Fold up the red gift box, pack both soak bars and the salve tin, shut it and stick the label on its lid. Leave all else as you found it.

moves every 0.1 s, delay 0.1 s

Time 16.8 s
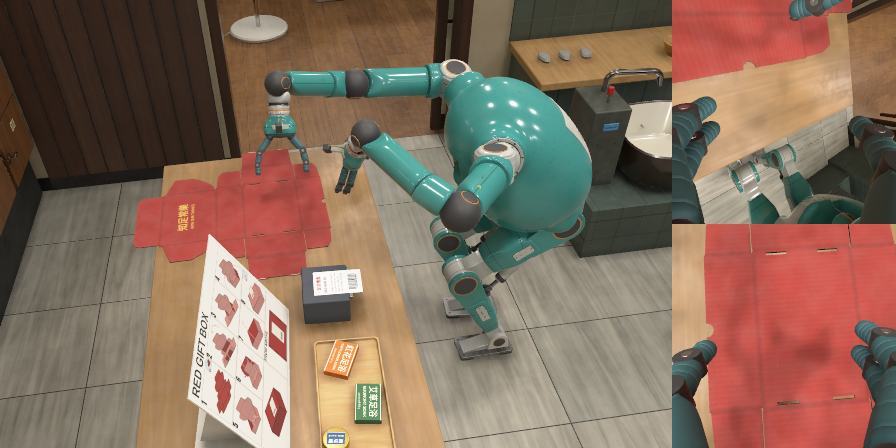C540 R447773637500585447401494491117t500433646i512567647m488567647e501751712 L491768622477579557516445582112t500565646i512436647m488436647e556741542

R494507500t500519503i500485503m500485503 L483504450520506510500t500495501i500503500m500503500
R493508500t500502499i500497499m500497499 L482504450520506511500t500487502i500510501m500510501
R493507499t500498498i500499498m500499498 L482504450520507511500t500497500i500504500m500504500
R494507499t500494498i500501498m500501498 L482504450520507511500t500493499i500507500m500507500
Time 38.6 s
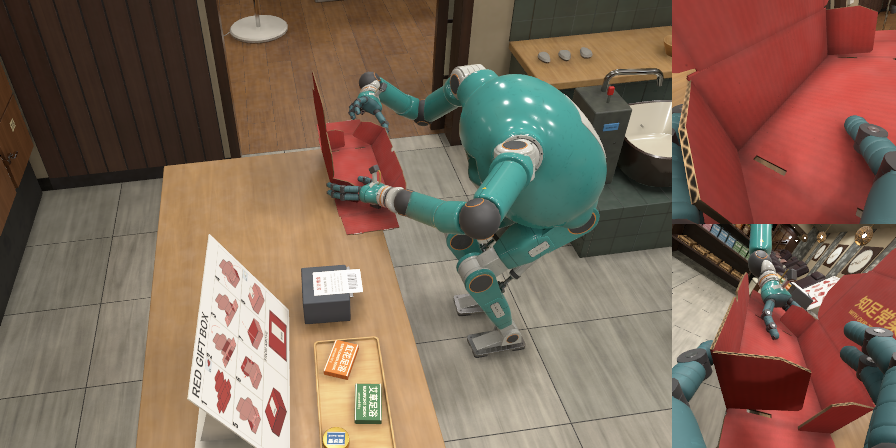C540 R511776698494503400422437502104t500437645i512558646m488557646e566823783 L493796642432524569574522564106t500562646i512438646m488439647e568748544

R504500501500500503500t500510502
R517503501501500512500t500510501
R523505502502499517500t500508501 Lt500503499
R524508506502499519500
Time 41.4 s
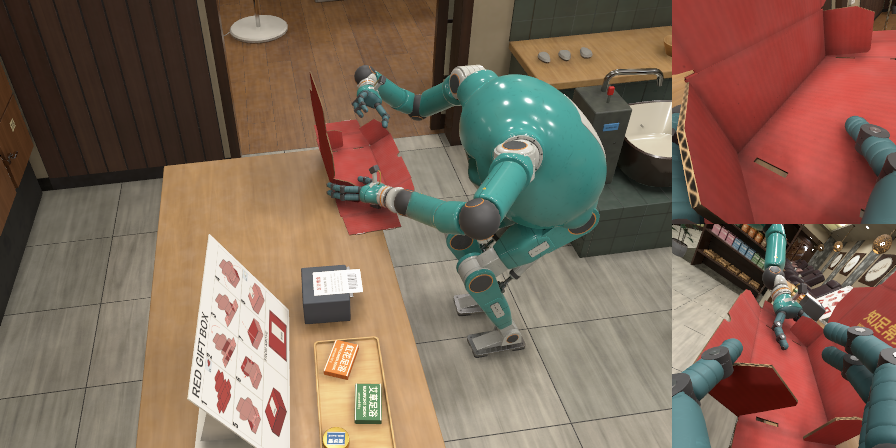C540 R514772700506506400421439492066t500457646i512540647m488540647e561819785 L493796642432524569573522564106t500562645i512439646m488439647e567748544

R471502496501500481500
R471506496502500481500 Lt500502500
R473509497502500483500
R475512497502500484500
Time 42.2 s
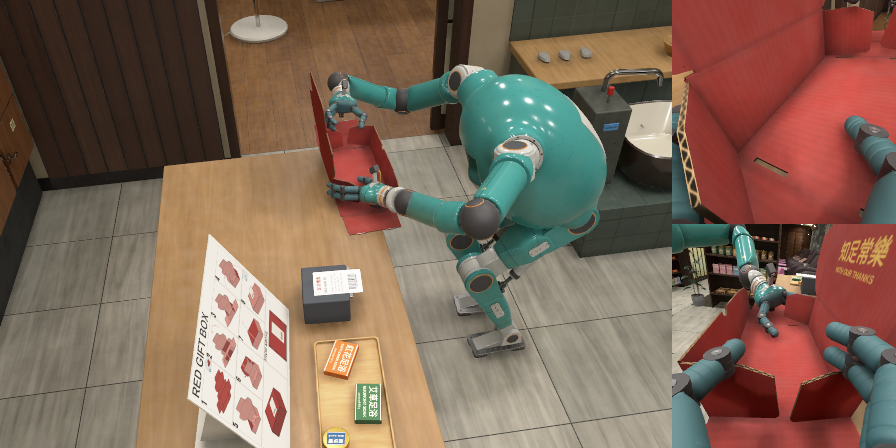C540 R494776696510506401402485489068t500458645i512543647m488543647e547810783 L493796642432524569573523564105t500562645i512439646m488439647e567748544

R492513498501500494500
Rt500498501 Lt500503500
Rm500505500 Li500504501
Rm500507500
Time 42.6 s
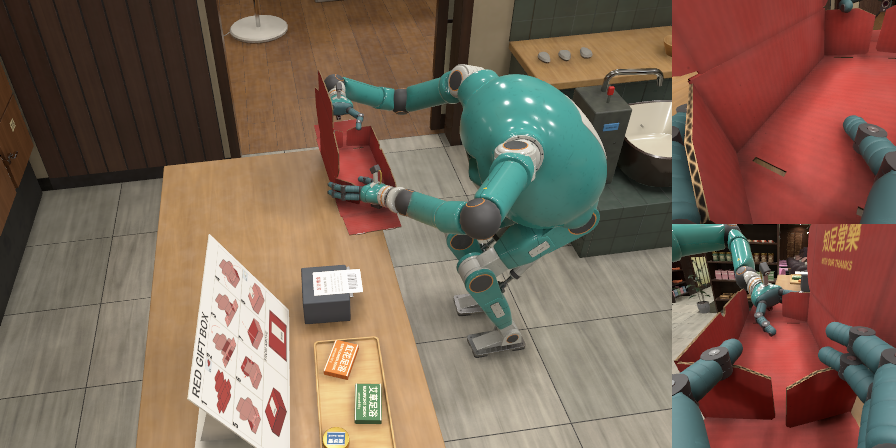C540 R492777696511506401401491489068t500455645i512543647m488538646e545810781 L494796642432524569573523564103t500561646i512442647m488439647e568748544

Rm500508500 Lt500504499i500503500
R497511499t500501500m500509501 Lt500505499i500502500
R498510494m500510501
R499510489m500510500
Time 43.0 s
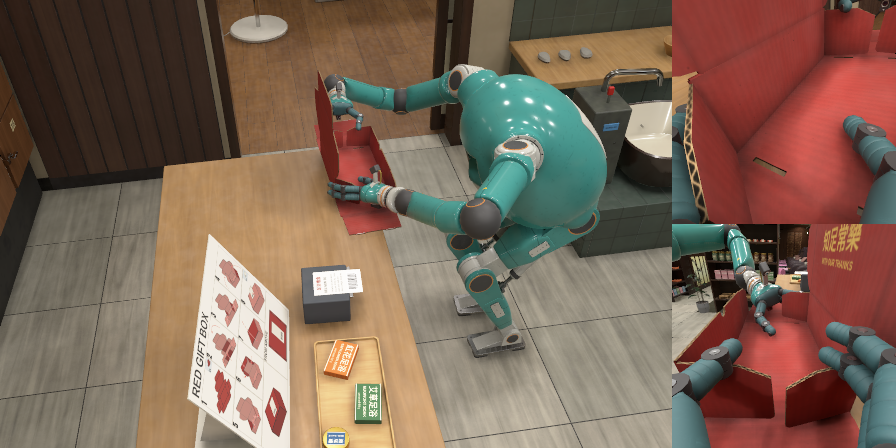C540 R492777696511506401401491489069t500455646i512543647m488539647e545810781 L494796642432524569573523564103t500561646i512441647m488439647e568748544

R500510487t500501500m500510500 Li500501500
R499511487 Lt500506499
R499512492
Ri500499500m500504500 Lt500506498i500501500
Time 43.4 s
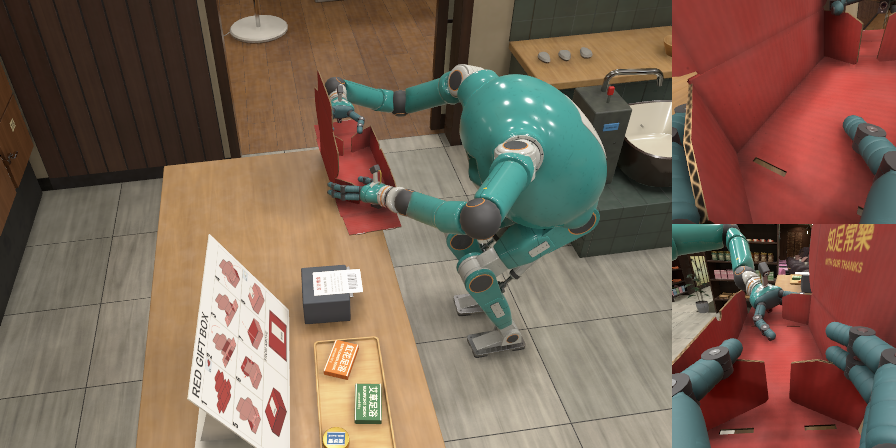C540 R493777691511506401401490489072t500455646i512543647m488545647e544810780 L494796642432524570574523564103t500561646i512441647m488439647e568748544

R498511499t500505500i500497500m500496500
Ri500496500m500495500 Li500501500
Lt500507499i500500501
Rm500496500 Lt500507499i500499500
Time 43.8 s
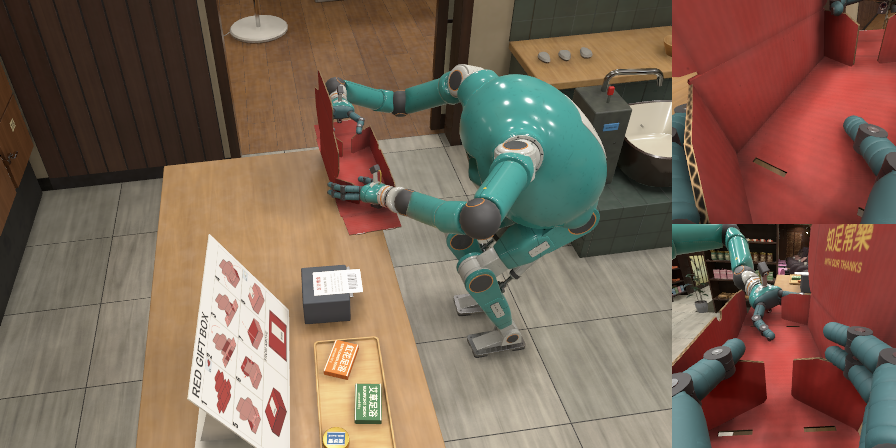C540 R493777691510506401401490489067t500458646i512540647m488543647e544811779 L494796642432524569573523564104t500561645i512441647m488439647e568748544

Rt500501500i500501500
hold
Rt500499500m500500499 Lt500507498
hold
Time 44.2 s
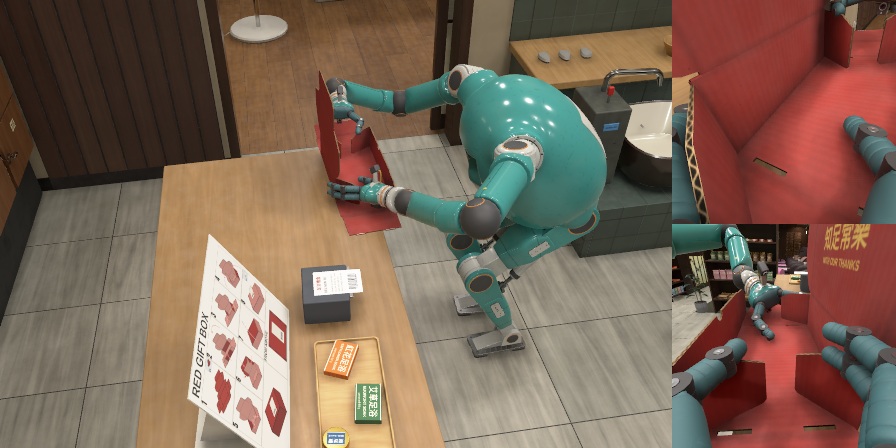C540 R492778691510506401401490489065t500459646i512540647m488541647e544811779 L494795642432524569574523564104t500561646i512440647m488439647e568748544

Rt500499500i500501500 L499506499497500500500t500503499m500501500
Rt500499500m500501500 L496498501497499499500
Ri500501500 L494491501497500498500t500498500i500499500m500504500e498483505
Rt500499500 L497489494498506497500t500493502i500504501e510488497
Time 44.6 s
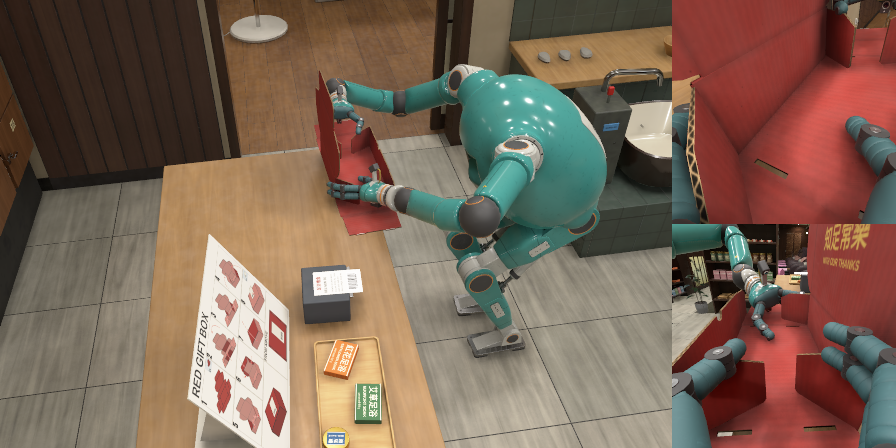C540 R492777691510506401401491489066t500458646i512541647m488541646e544811779 L493794642432526569573523564106t500563645i512440647m488440647e567747544

L501496485498510495500t500491502i500505501m500504501
L502502484498509494500t500501500i500500499m500500499
R499511499i500501500m500501500 L501502487499506495500t500499499i500502499m500503499
L501501489499506496500i500503499
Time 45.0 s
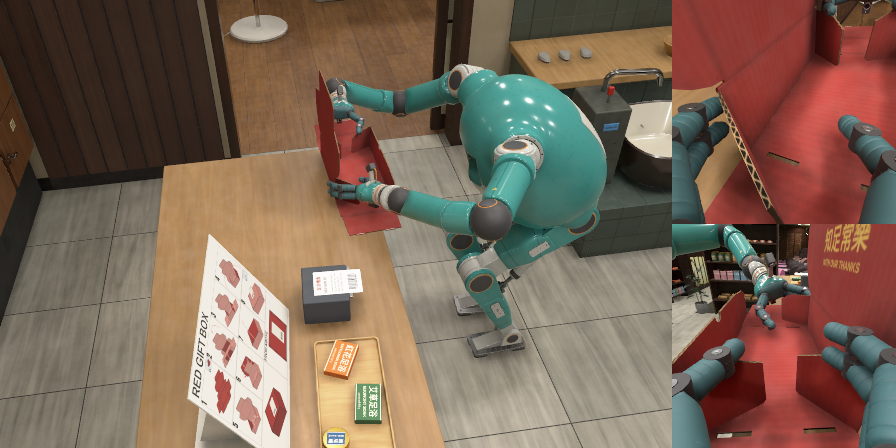C540 R492777690510506401401490489067t500457646i512541647m488541646e544811779 L494793637443532575582519554098t500558646i512443647m488444647e573747542

L502501488499506496500t500497500i500505500m500505500
L502500485499508495500t500496500i500505500m500504500
L503499482499511494500i500505500m500506500
L504498480499513493500t500497500i500505500m500505500
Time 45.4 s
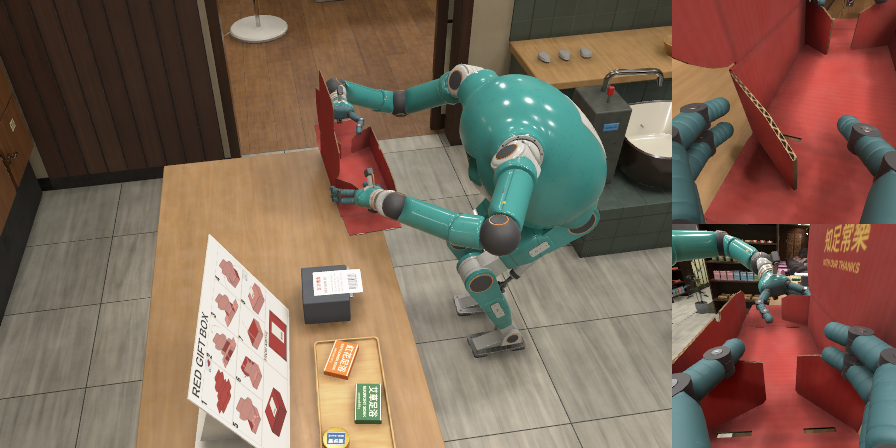C540 R492777690510506401401490489067t500457646i512542647m488541646e544811779 L496793631454537580588513545089t500555646i512447647m488448646e579756538

L505498480499513493500t500494500i500505500m500506500
L505499481499513492500t500491500i500505500m500505500
L505500482499512492500t500490500i500505500m500506500
L507500485499511493500i500505500m500506500
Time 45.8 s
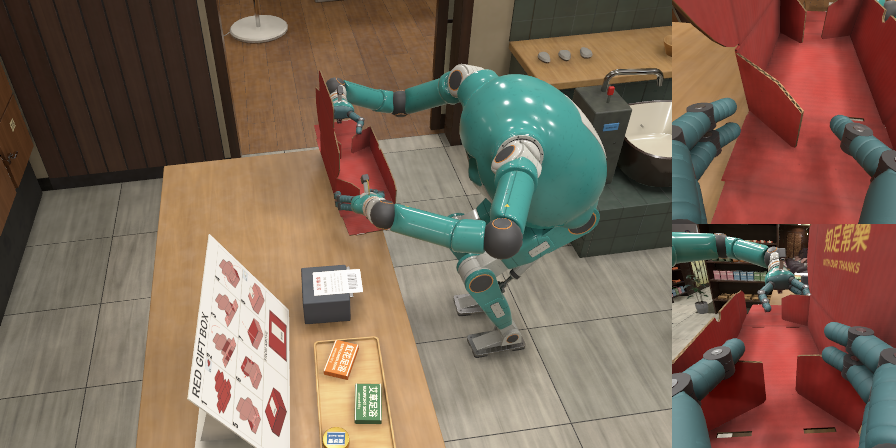C540 R492777690510506401401490489067t500457646i512542647m488541646e544811779 L499792623474542587596503527076t500547646i512453646m488455646e580758538

L511501491499509494500t500493500i500505500m500506500
L515501507500502496500t500495500i500505500m500505500
L517501523500496498500t500496500i500505500m500505500
L513501533499493500500t500495500i500505500m500505500
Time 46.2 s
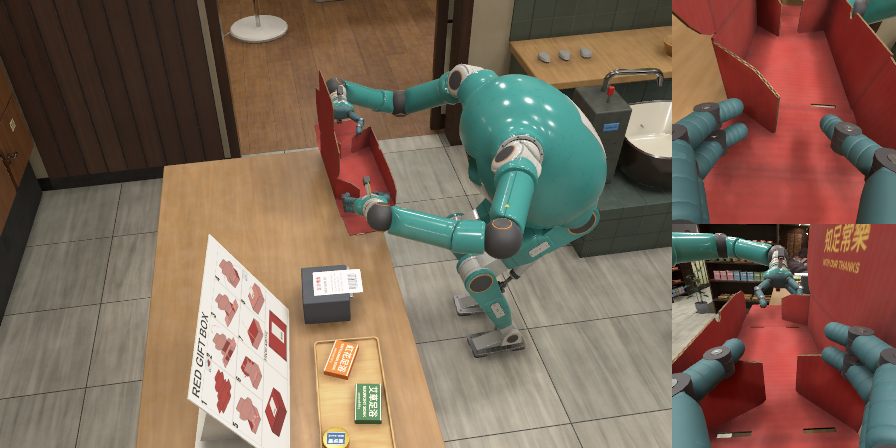C540 R492777690510506401401490489067t500457646i512542647m488541646e544811779 L505792623483543589598496520062t500539646i512459646m488461646e580758538

L504501535499492500500t500495500i500503500m500505500
L495500539500490500500t500495500i500500501m500505501
L486499540500488499500t500495500m500505501
L477499535501486500500t500495500i500499500m500505500
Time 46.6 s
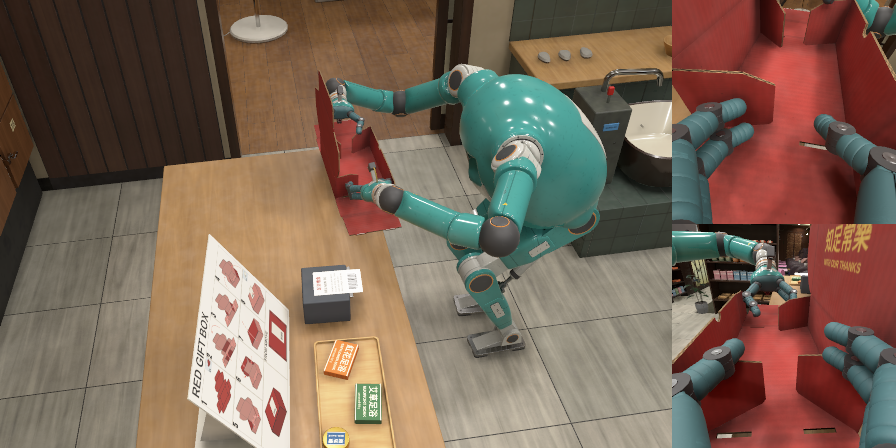C540 R492777690510506401401490489068t500457646i512542647m488542646e544811779 L505792638471544585594497534054t500534646i512460647m488467647e578757538

L472498528501486500500t500495500m500506500
L478498517501491500500t500492498i500506499m500506498
L489499505t500481494i500516498m500514496
L504502488499503500500t500470488i500525495m500523493
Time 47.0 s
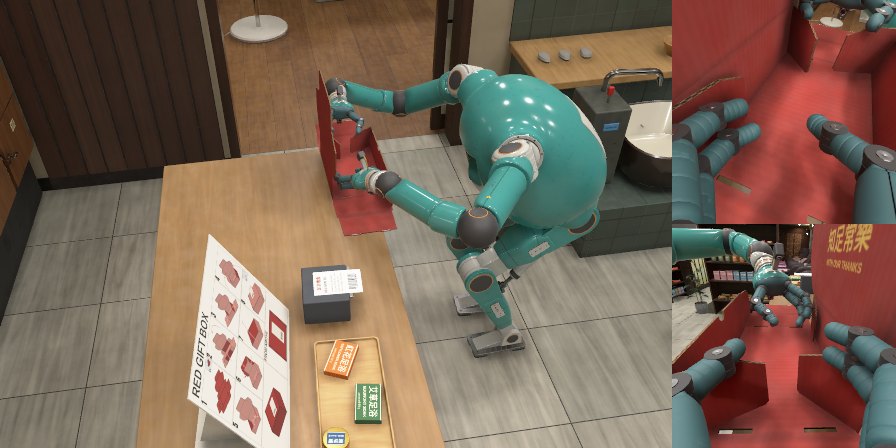C540 R492777690510506401401490489067t500458646i512542647m488542646e544811779 L496791647458543580588497548040t500526645i512464646m488473646e567754543

L517503475499510500500t500471487i500526493m500524492
L523503466500513500500t500514505i500499502m500491503
L522501461500512500500t500522510i500493505m500486506
L518499458500511501500t500526509i500486505m500481506
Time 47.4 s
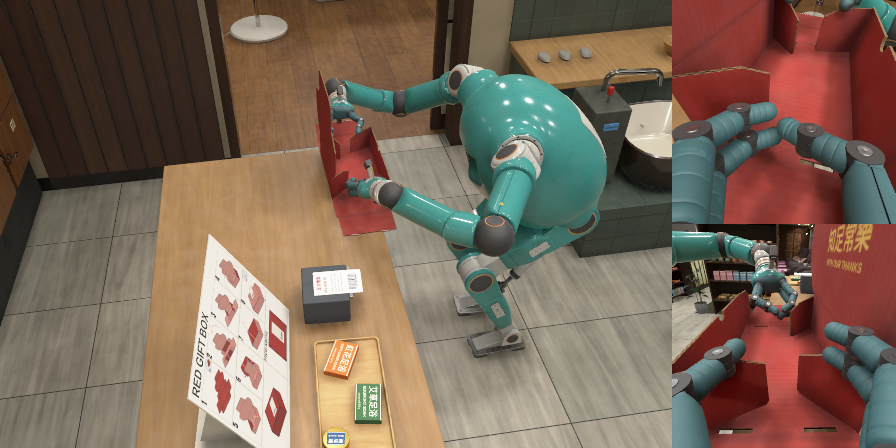C540 R492777690510506401401490489067t500458646i512542647m488542646e544811779 L504792636469544584593497536009t500510640i512483644m488486643e576757539

L514498455500509502500t500509503i500497502m500494502
L510497457500507502500t500506500i500496500m500494500
L508497462500506502500i500497500m500497500
L505499475500504501500
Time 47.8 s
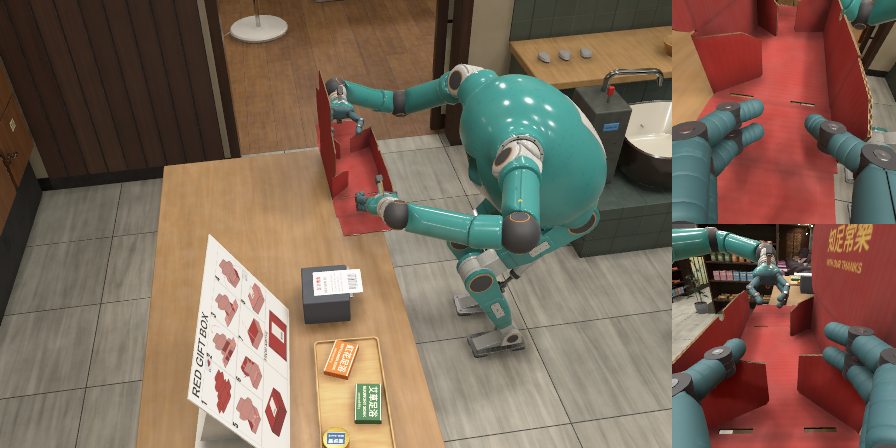C540 R492777690510506401401490489067t500458646i512542647m488542646e544811779 L511790618478544587597499525036t500527645i512474647m488474647e589753536

L501500490t500501500
hold
hold
L499501500
hold
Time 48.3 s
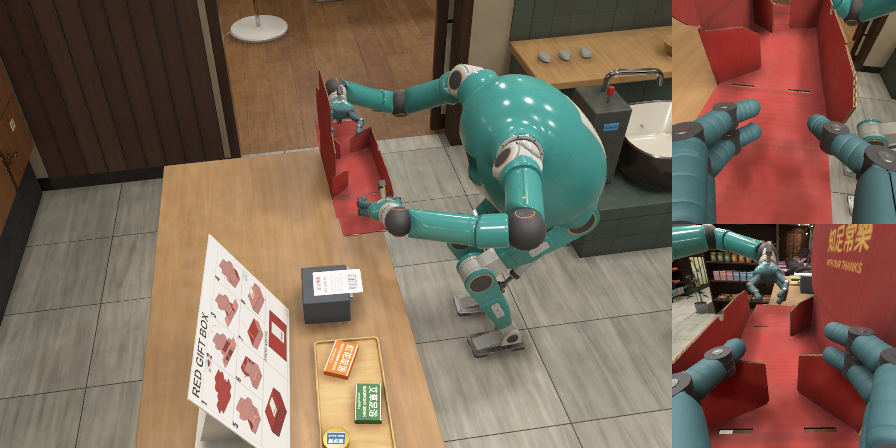C540 R492777690510506401401490489067t500458646i512542647m488542646e544811779 L512790614480543588597500522039t500529645i512472647m488473647e592750536

L500501500e502503499
L504503498e504504499
L508504497e509503498
L510504496500499499500e512501498
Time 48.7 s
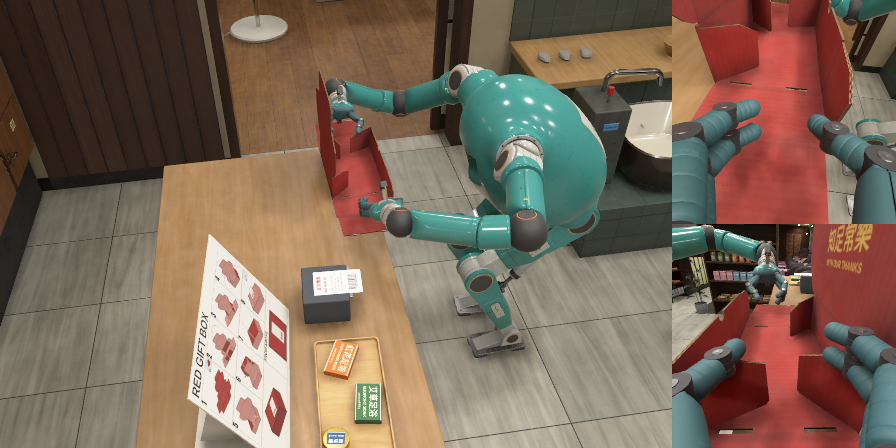C540 R492777690510506401401490489067t500458646i512542647m488542646e544811779 L513790613480544588597500522039t500529645i512472647m488473647e593751535

L510504497e512502498
L510504497500500499500e511503498
L510503497500500499500e511503498
L510503497
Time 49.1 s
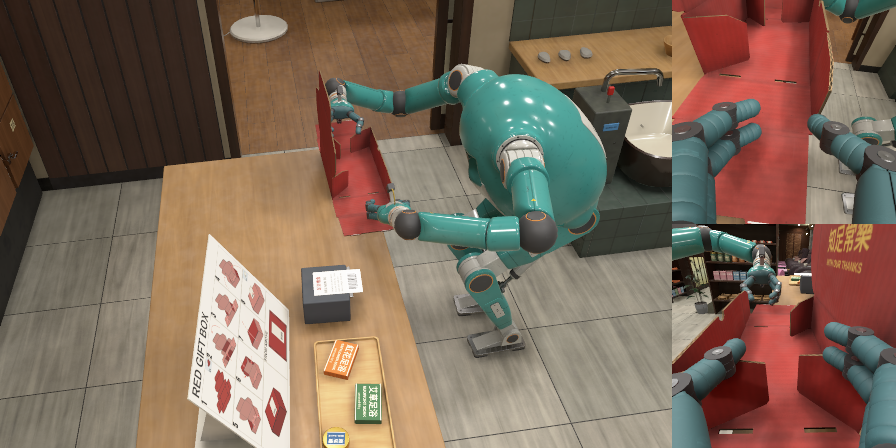C540 R492777690510506401401490489067t500458646i512542647m488542646e544811779 L518792612480544588597499523039t500529645i512472647m488473647e598752535

L510503497500499499500
L508504508
L505504523500500498500e495501500
L498502523e488501501
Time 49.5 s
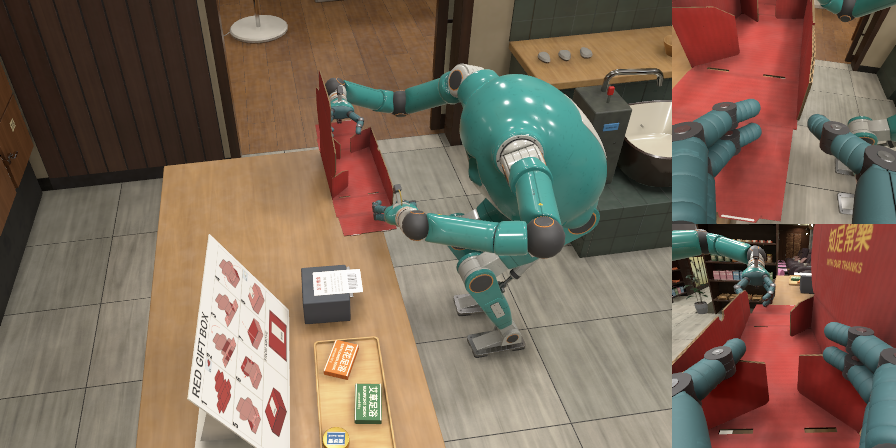C540 R492777690510506401401490489067t500458646i512542647m488542646e544811779 L522793614479544587597497524039t500529645i512472647m488473647e602755534

L490500512501501500500
L486499504501502500500
L485499503500502500500
L485500504500502500500
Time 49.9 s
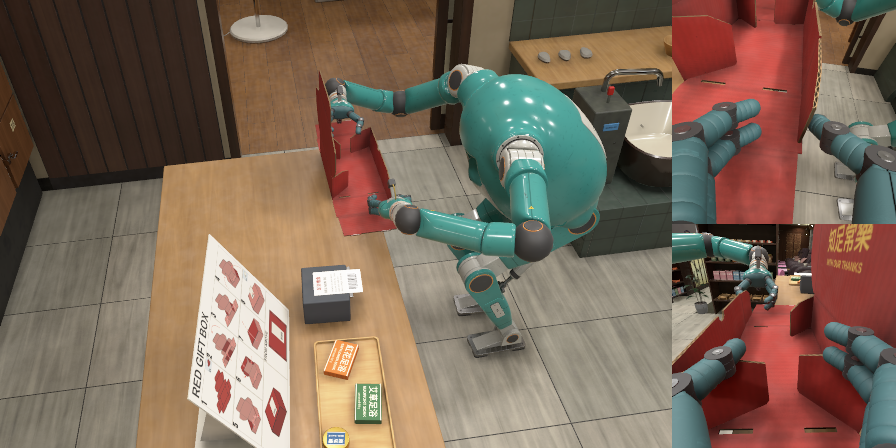C540 R492777690510506401401490489067t500458646i512542647m488542646e544811779 L519793619482543588597496522040t500529645i512472647m488473647e596758534

L479500506500503500500e475533505
L469499510500505500500e461544512
L465498518500507500500e452540519
L470498528500508500500
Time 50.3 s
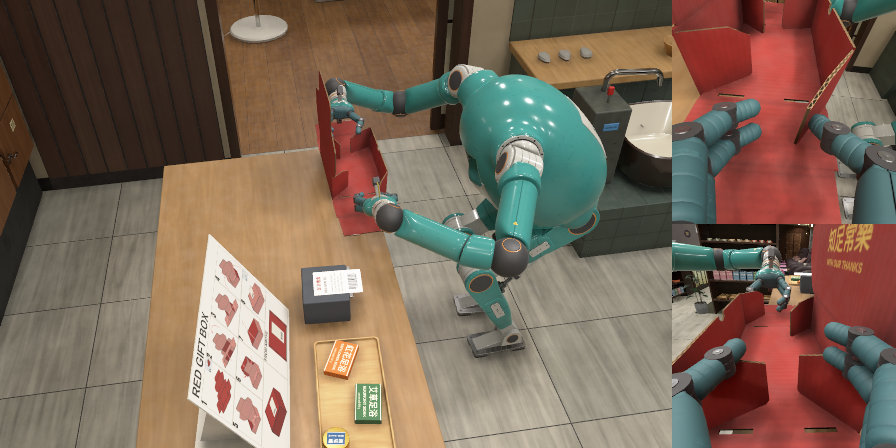C540 R492777690510506401401490489067t500458646i512542647m488542646e544811779 L509792622487543589599497516040t500530645i512472647m488473647e585772536

L479498535499508500500
L489498539499510500500t500498500
L499498540500512500500
L509499539500514500500
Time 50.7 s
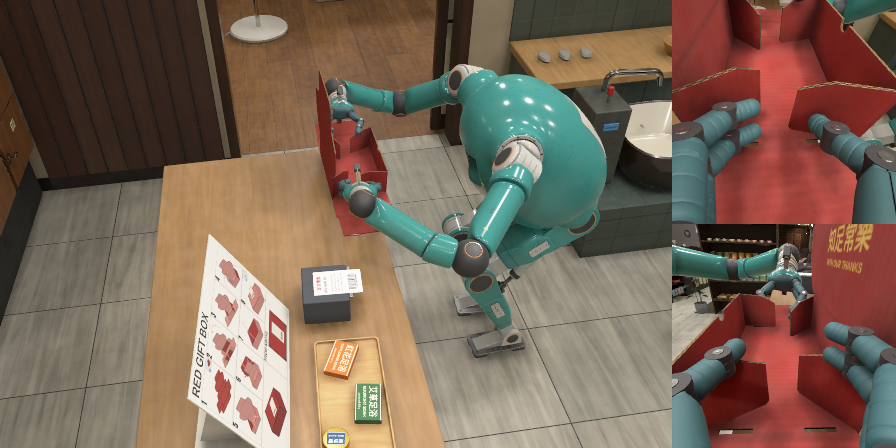C540 R492777690510506401401490489067t500458646i512542647m488542646e544811779 L501791637501544590600496501039t500529645i512472647m488473647e565781546

L514500532500513500500
L513501522500510500500
L505501504500503500500
L492501481500494500500t500501501e512494488
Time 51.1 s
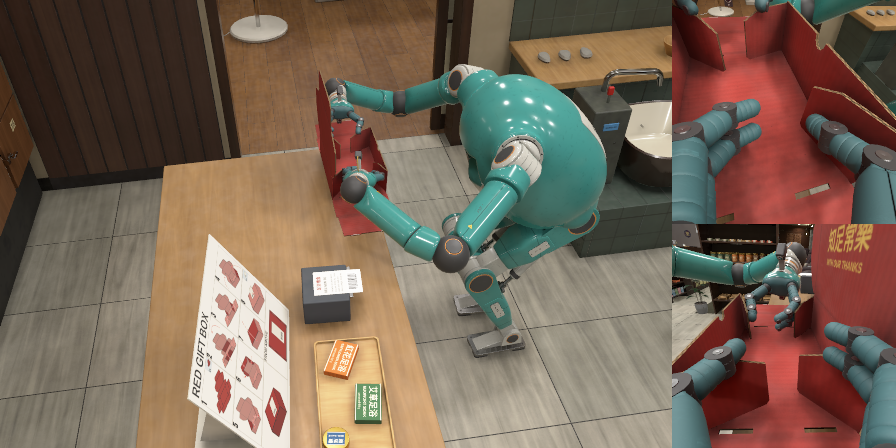C540 R492777690510506401401490489067t500458646i512542647m488542646e544811779 L506791649516544588599497484038t500527645i512472647m488473647e555785554

L486500463501486498500e525490477
L490498454502483494500e534488472
L502496451503483488500t500502500i500499500m500499500e542485470
L514493449505483482500e551478469
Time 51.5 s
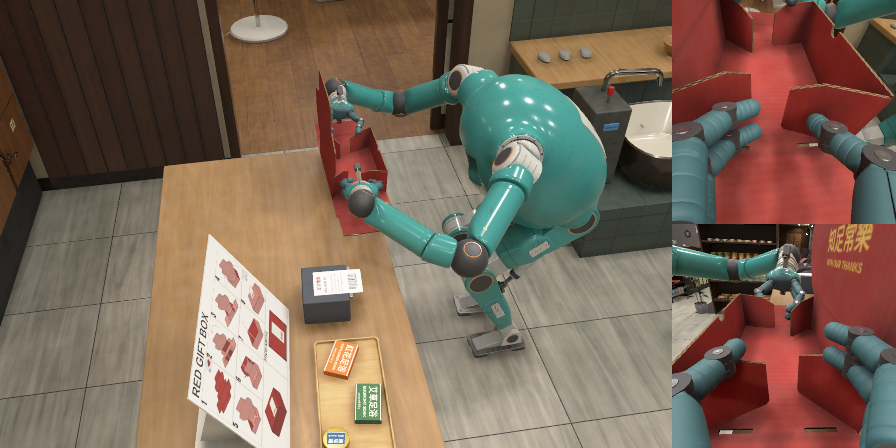C540 R492777690510506401401490489067t500458646i512542647m488542646e544811779 L503790633500542591599491504039t500528646i512472647m488473647e565781546

L520492453506484480500m500498500e552473473
L519493462505488483500e543471481
L512495476504493488500m500499500e527480490
L504498490
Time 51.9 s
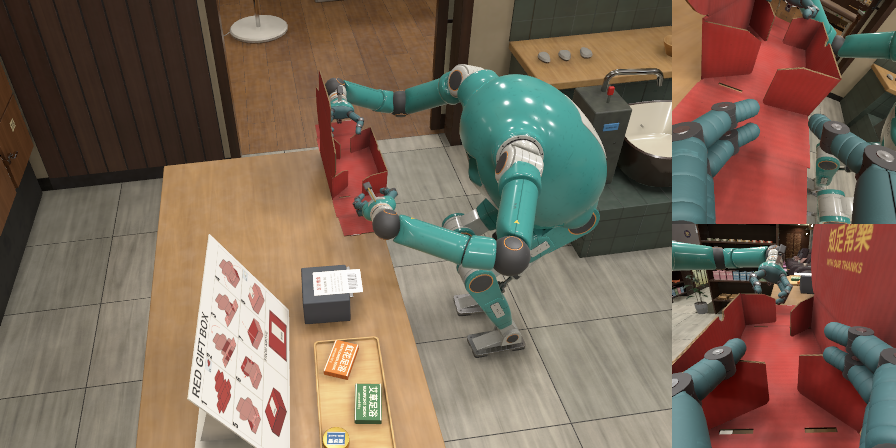C540 R492777690510506401401490489067t500458646i512542647m488542646e544811779 L512787615490536593591465523042t500530646i512471647m488471647e586770536

L500500498501499499500
L499501500500500500500
hold
L493496504496494498500t500502500i500498500m500498500
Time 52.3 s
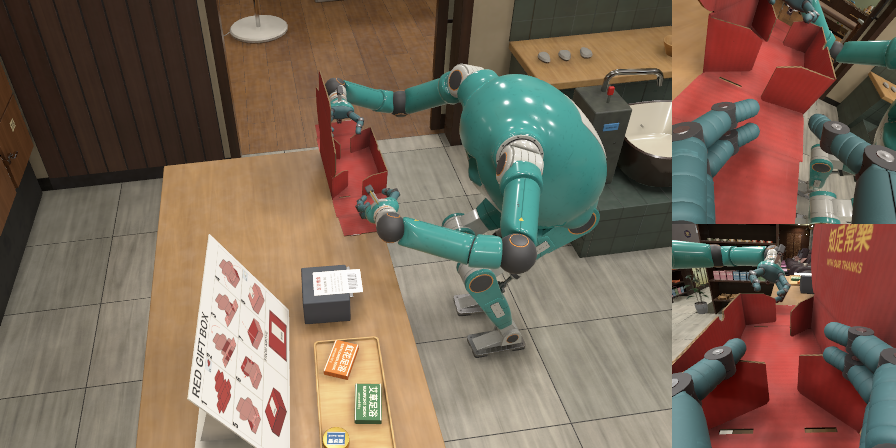C540 R492777690510506401401490489067t500458646i512542647m488542646e544811779 L512786614490535593590463524042t500530646i512471647m488471647e589768535

L484488512488484496500
L479483517483478495500t500503500i500496500m500497500
L479482517484477495500i500497500
L480484515486477495500t500503500i500497500m500497500
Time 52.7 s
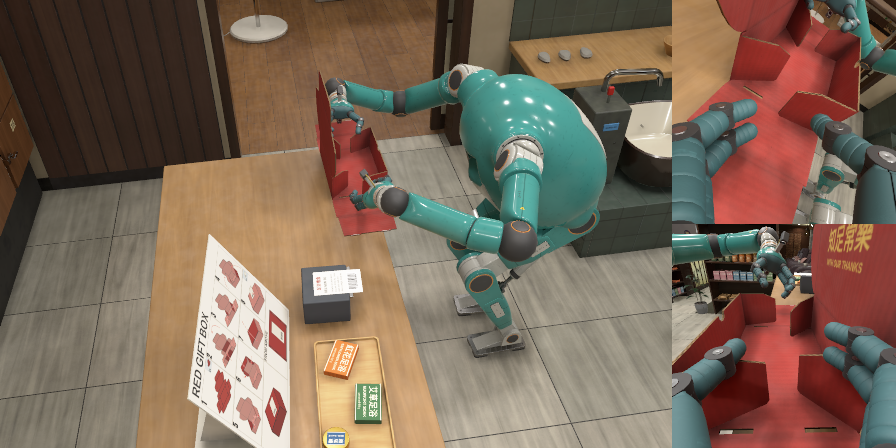C540 R492777690510506401401490489067t500458646i512542647m488542646e544811779 L505781618472551581579464550046t500532646i512469647m488469647e588758535

L481485515486477494500i500498500
L480485517486477494500t500500499i500500499m500499500
L483490522488475492500t500502500i500498500m500498500
L489498528491473490500m500499500
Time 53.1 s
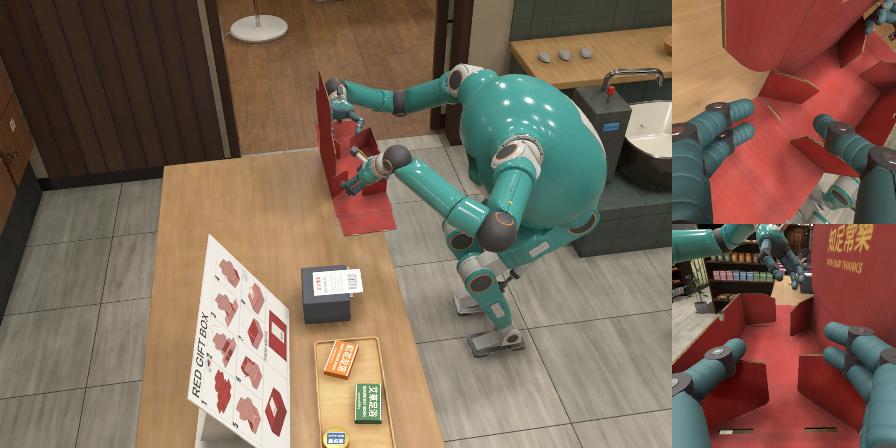C540 R492777690510506401401490489067t500458646i512542647m488542646e544811779 L497775625454569556554472579050t500534646i512467646m488467647e576754539

L494504534494471489500
L497507537495469488500
L498513531497473490500
L496521519498482494500
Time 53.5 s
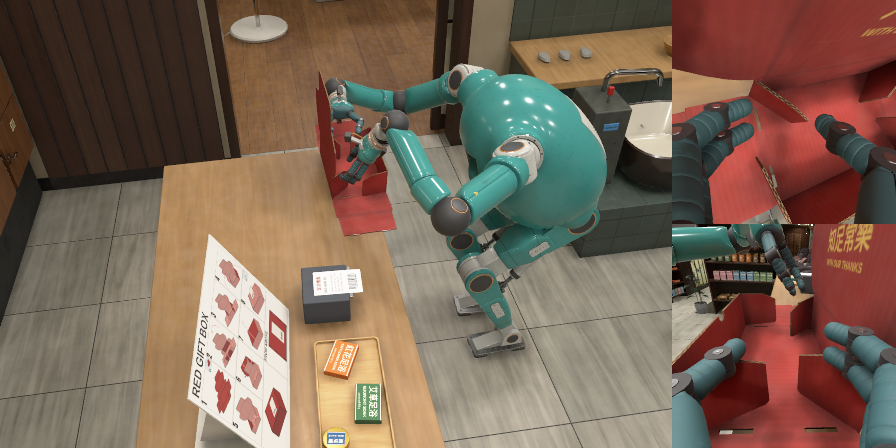C540 R492777690510506401401490489067t500458646i512542647m488542646e544811779 L495777639449581528512474596053t500536646i512465647m488466647e552753553

L495527507500491496500
L495528499
L496522492
L499511485500500500500
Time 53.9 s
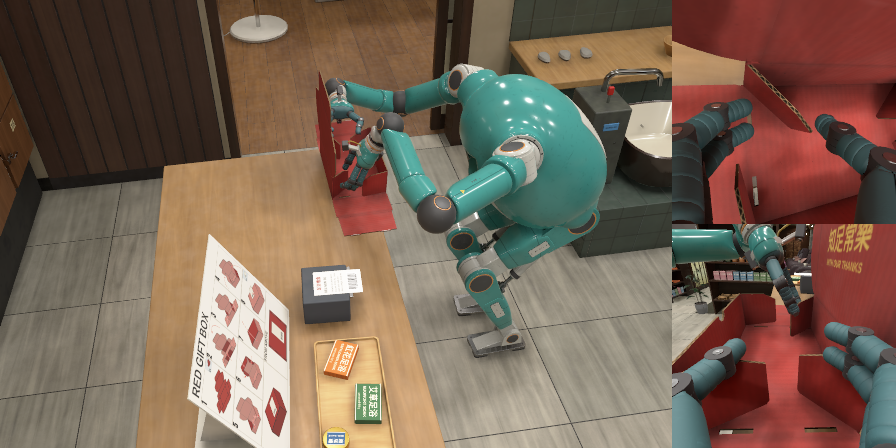C540 R492777690510506401401490489067t500458646i512542647m488542646e544811779 L493788641450584522499474597053t500536646i512465647m488466647e545757560

L501503481
L502501480t500498499
L502501479t500497499
L501501479
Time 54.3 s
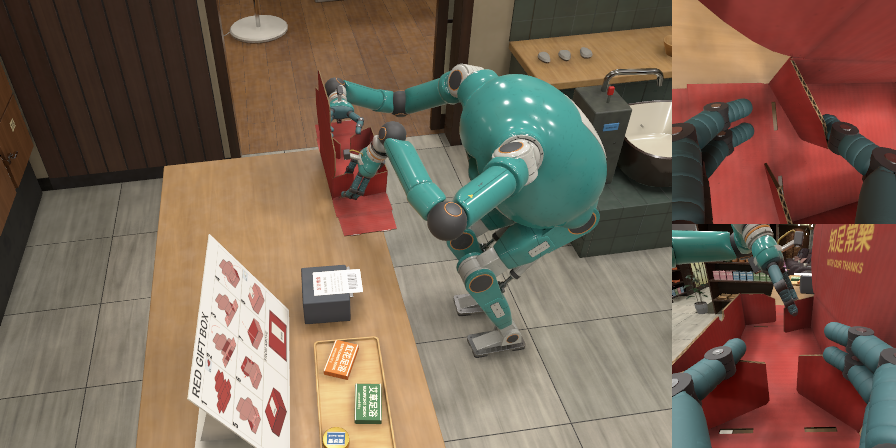C540 R492777690510505401401490489067t500458646i512542647m488542646e544811779 L494790633450584522499474597055t500538646i512465647m488466647e551758554

L500501484t500496500
Lt500497500
Lt500497500
hold
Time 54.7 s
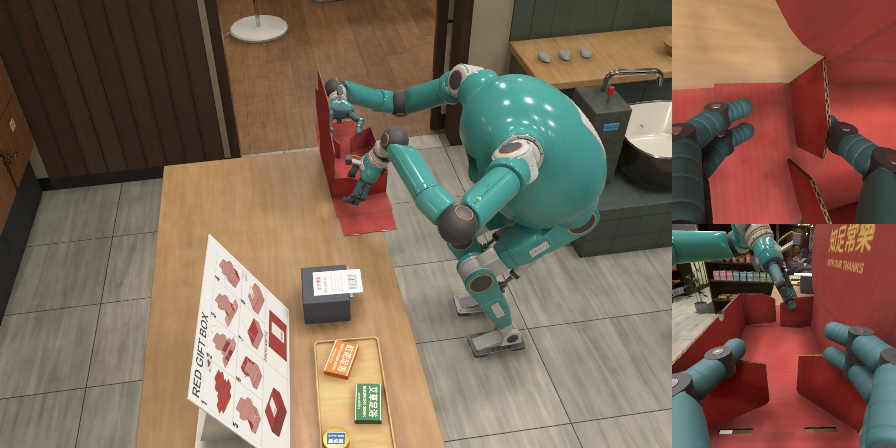C540 R492777690510505401401490489067t500458646i512542647m488542646e544811779 L495789628450584522499474597054t500537646i512465647m488466647e556757550

Lt500496499
L500493501
L503479504t500495499
L509470499505498499500t500496500m500499500e508485495
L516472486515494498500t500498500e533485478
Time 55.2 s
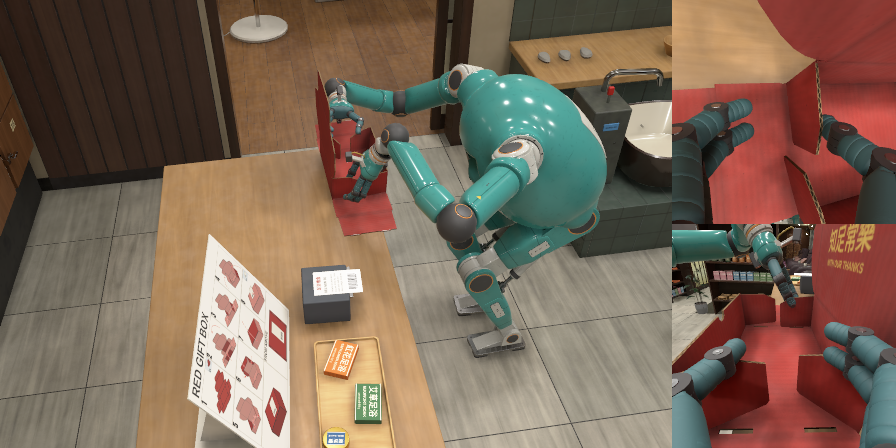C540 R492777690510505401401490489067t500458646i512542647m488542646e544811779 L496785629450584522499474597052t500535645i512465647m488466647e555755551

L521479474522491497500t500503501i500499500m500498500e557488466
L522487469525491497500e577483464
L522492469526491496500t500504500i500498500m500498500
L522494470526491496500t500503500
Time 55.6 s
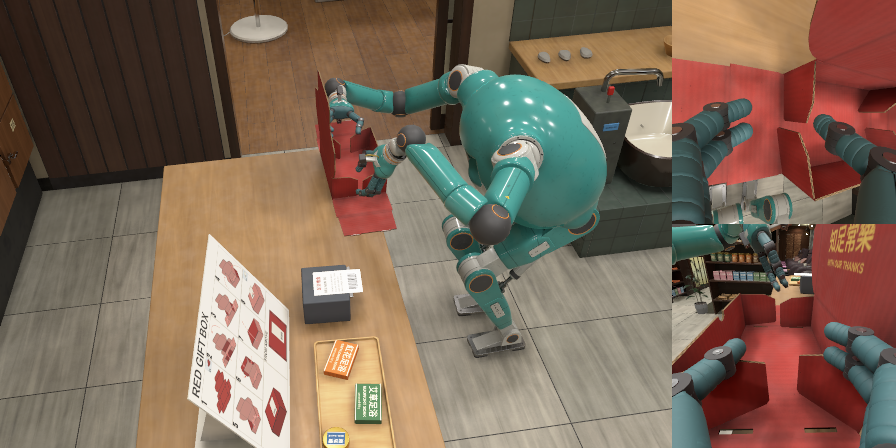C540 R492777690510505401401490489067t500458646i512542647m488543646e544811779 L504776620448576538487449585053t500535646i512465647m488465647e578749540

L521495471525491497500
L522498472523491499500t500502500i500498500m500498500e574467511
L524505474521492501500e563485511
L526510477520494503500m500499500e555502508
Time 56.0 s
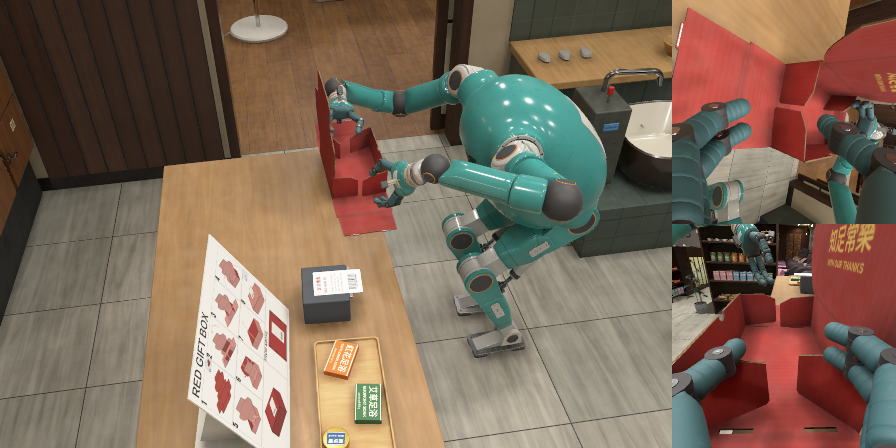C540 R492777690510505401401490489067t500458646i512542647m488542646e544811779 L515774608443560556476423559057t500538646i512464647m488464647e613732540

L528514479518494504500t500501500i500499500m500499500e550513508
L530518481517495504500e546522508
L531522482516496505500e544525510
L528526485515496506500e537528509
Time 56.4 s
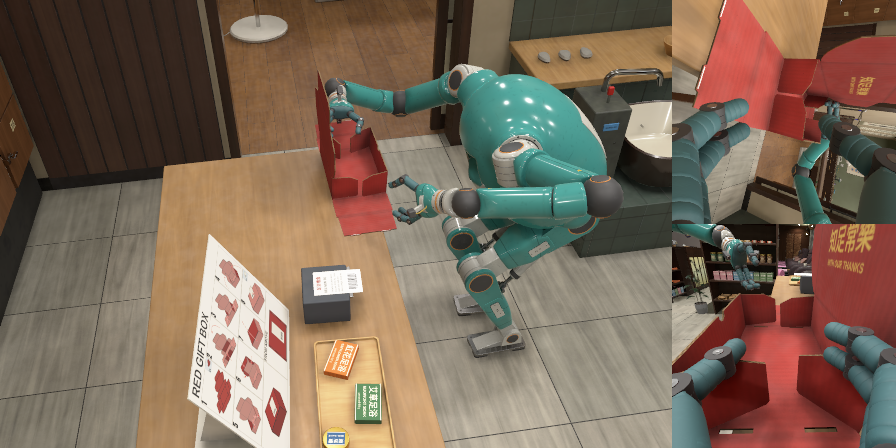C540 R492777690510505401401490489067t500458646i512542647m488542646e544811779 L528778600434539564477408533059t500539645i512462647m488462647e636736545

L520533488513496507500e523529505
L508537495511497507500e503526496
L494534502507497505500e486523489
L483524509503498503500e474518485
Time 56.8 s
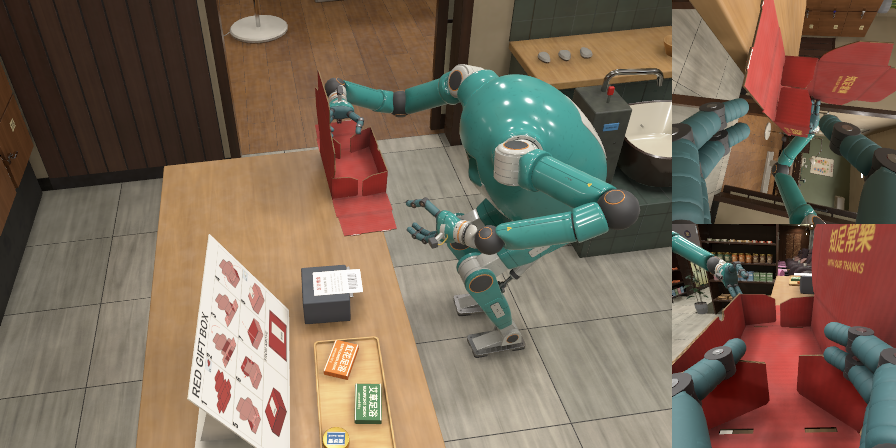C540 R492777690510505401401490489067t500458646i512542647m488543646e544811779 L537790595427518566487402512060t500539645i512462647m488462647e646749547

L475512515e467509483
L472499517e466504486
L477487513499502498500
L483476508498504498500
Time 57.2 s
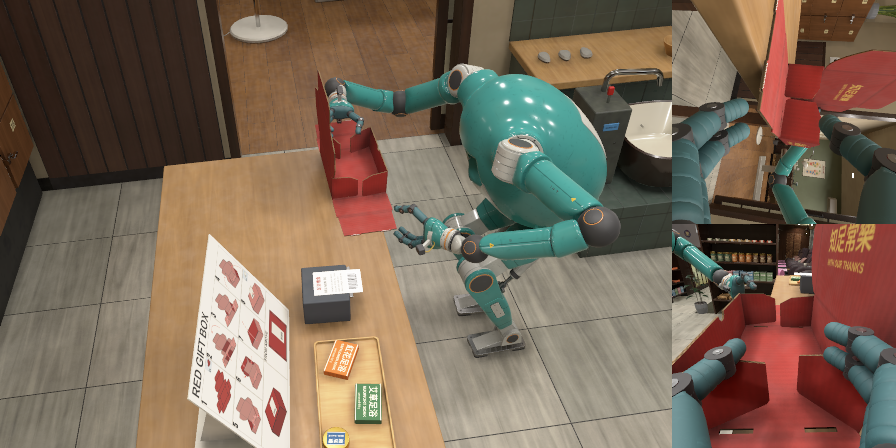C540 R492777690510506401401490489067t500458646i512542647m488542646e544811779 L527796600425514565490401509060t500539645i512462647m488462647e634754540

L488468507497508498500
L490465508497512497500
L490466513498515498500
L487466519500518500500
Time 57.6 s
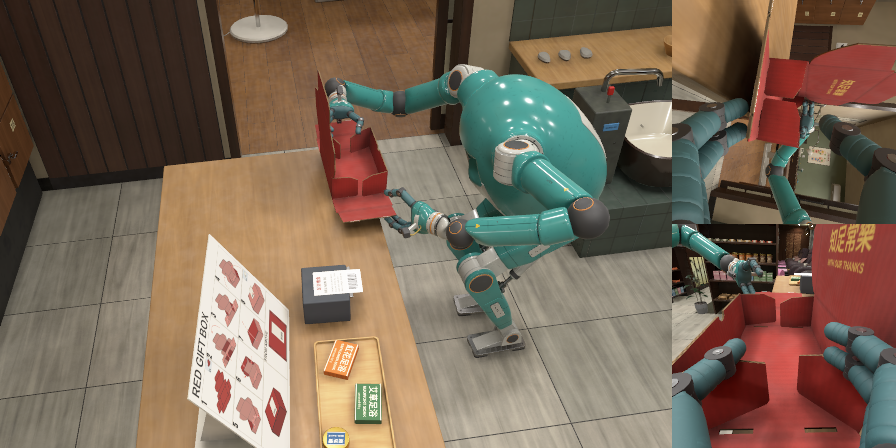C540 R492777690510506401401490489067t500458646i512542647m488543646e544811779 L522784603434519572487402514061t500539645i512462647m488461647e625744539

L484469523502519501500m500502500
L482474525504518502500m500503500
L482479526507517503500
L483485527511515504500
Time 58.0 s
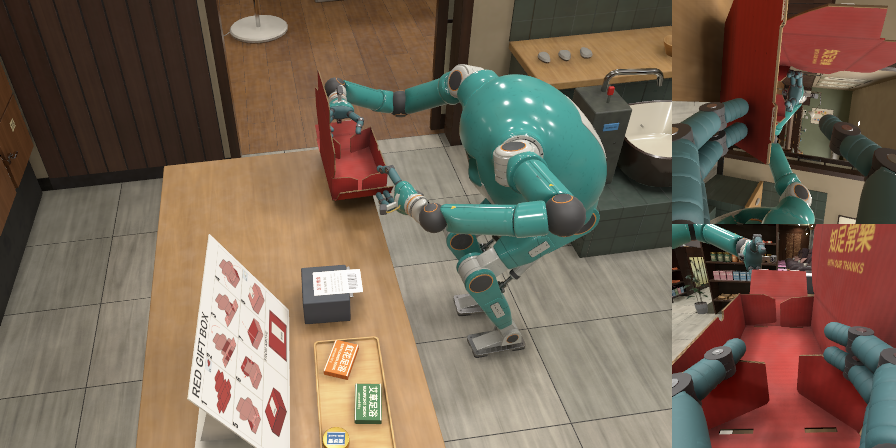C540 R492777690510506401401490489067t500458646i512542647m488543646e544811779 L516771613455517588492401515061t500539646i512462647m488460647e610742537

L486490527514513504500m500503500
L488495526515511504500
L491508521511509503500
L493521517505508502500
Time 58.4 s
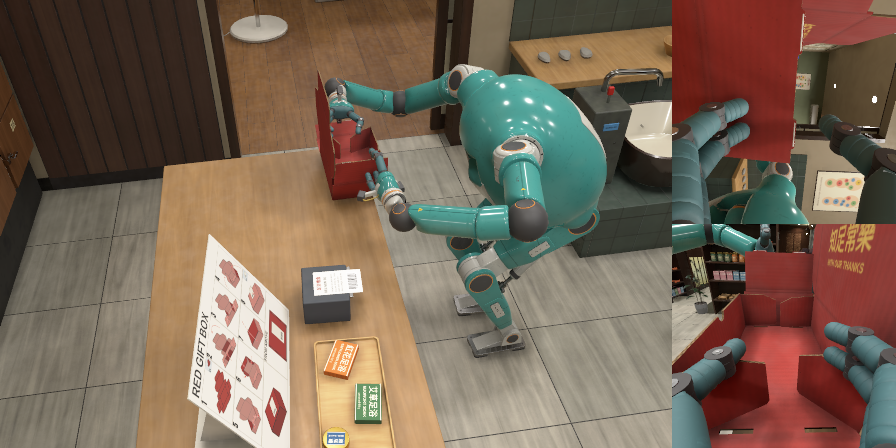C540 R492777690510506401401490489067t500458646i512542647m488543646e544811779 L510765624474498597500400498060t500539646i512462647m488463647e590745537

L495529512500506500500m500499500
L497530508497504499500e481506506
L498521504m500497500
L499508502499501500500i500499500m500496500
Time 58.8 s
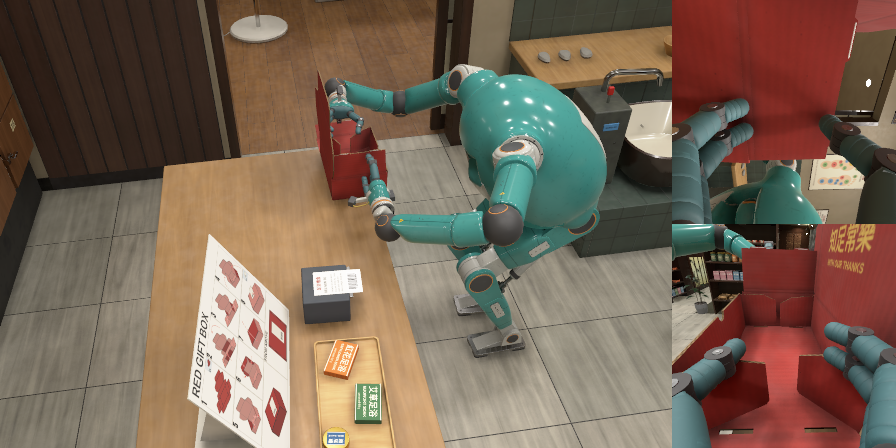C540 R492777690510506401401490489067t500458646i512542647m488543646e544811779 L509776629484496599501400496058t500539646i512463647m488465646e578749539

Li500498500
hold
L499500501499500500500t500499500m500500501
L498500504493500499500m500501500
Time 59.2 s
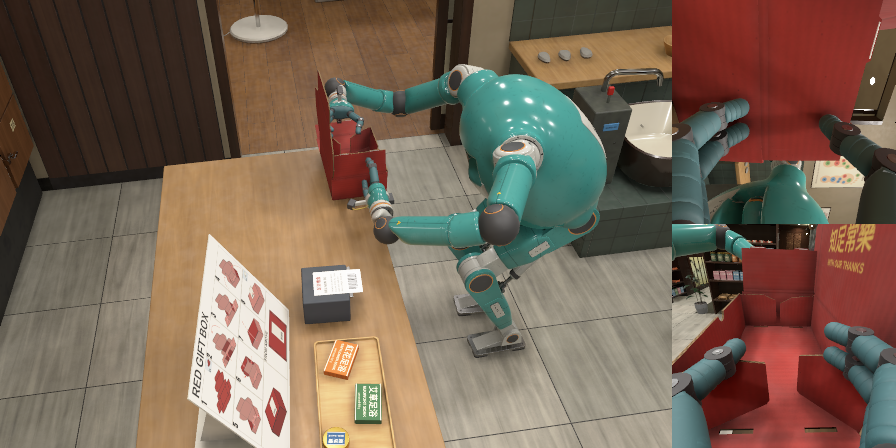C540 R492777690510506401401490489067t500458646i512542647m488543646e544811779 L509777630484496599501400496060t500539645i512463646m488462646e577749540

L498499507485500498500i500500501m500502500
L498499509481500497500t500495500i500504500m500503500
L498500509480499497500t500489498i500508499m500507499
L498501510480500497500t500486498i500510499m500509499
